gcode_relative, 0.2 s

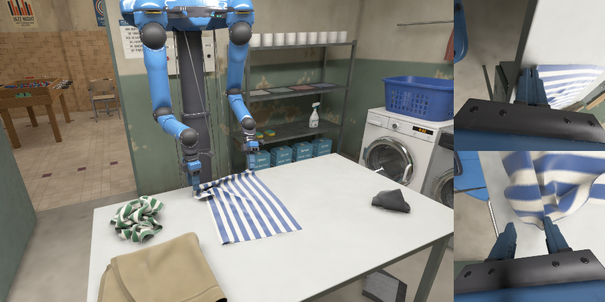R 390 -172 887, 0 0 -100, 99 14 0, 48. L 322 155 873, 50 -17 -85, 86 11 49, 2. Base. Camera 1393 -414 1476, -85 35 -39, 39 92 -3

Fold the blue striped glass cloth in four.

T1 G91 G1 X-5.7 Y0.0 Z-11.6 A0.0 B0.0 C6.3 S44.9
T2 G91 G1 X0.0 Y0.0 Z0.0 A0.0 B0.0 C0.0 S0.0
